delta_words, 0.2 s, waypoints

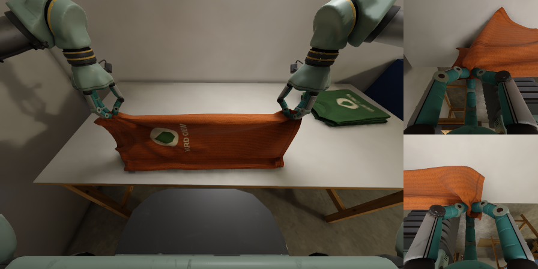R 291 287 344, 0 99 -13, 86 -6 -50, 4, tips 0 -12 144, 8 3 142, -8 3 142. L -297 286 347, 0 99 -13, 87 6 49, 3, tips 0 11 144, 8 -5 143, -8 -4 143. Base. Head 0 48. Camera 1299, 0 75 67, 100 0 0

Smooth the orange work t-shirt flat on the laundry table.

R up 19 near 21 tipnear 2 open 3t500517490i479489485m521490485 L up 19 near 20 tipnear 2 open 5t500482489i479512485m520511485 B500500500 E500500
